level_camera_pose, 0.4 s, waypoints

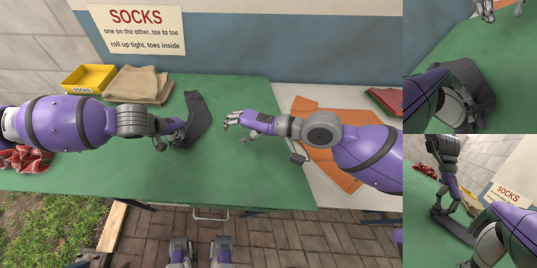R 112 374 264, -35 91 23, -77 -42 48, 51, tips 15 13 125, 21 80 126, 4 80 126, -12 81 122. L -88 437 274, -1 100 -2, -59 -2 -81, 1, tips 16 -42 122, 21 -58 124, 4 -58 124, -12 -56 121. Base. Head 0 55. Camera 1276, 0 82 57, 100 0 0
R528594316465591523423458548051t500500500i500500500m500500500r500500500 L478609319499600498441498419001t500500500i500500500m500500500r500500500 B500500500 E500500

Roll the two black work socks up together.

R528594316465591523423458548052t500499499r500501500 L479604319488598483442479421000t501491497i500507498
